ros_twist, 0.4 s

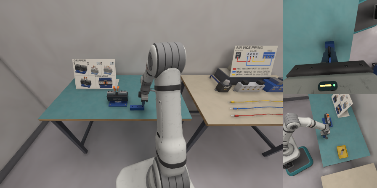R 544 -51 65, 1 8 -100, -96 28 1, 5. Base. Head -17 41. Camera 4 126 669, 72 -21 -66, -29 -96 0

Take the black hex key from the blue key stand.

twist: {linear: {x: 0.000, y: -0.003, z: 0.030}, angular: {x: 0.00, y: 0.00, z: 0.00}}
gripper: {position: 0.000}
cmd_vel: {linear: {x: 0.000, y: 0.000}, angular: {z: 0.000}}
head: {pan: 0.00, tilt: 0.00}
